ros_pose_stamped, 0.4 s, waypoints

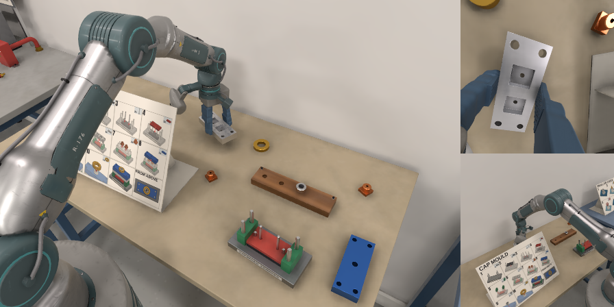R 638 292 55, -11 1 -99, -99 12 11, 58. Base. Camera 154 -426 758, 45 57 -69, 75 -66 -6
pose: {position: {x: 0.6380, y: 0.2918, z: 0.0553}, orientation: {x: 0.662, y: -0.748, z: -0.041, w: 0.037}}
gripper: {position: 0.0583}
base: {forward: 0.0000, left: 0.0000, turn_left: 0.000}

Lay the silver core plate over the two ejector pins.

pose: {position: {x: 0.6147, y: 0.2230, z: 0.0757}, orientation: {x: 0.476, y: -0.878, z: -0.046, w: 0.027}}
gripper: {position: 0.0485}
base: {forward: 0.0001, left: 0.0000, turn_left: 0.000}
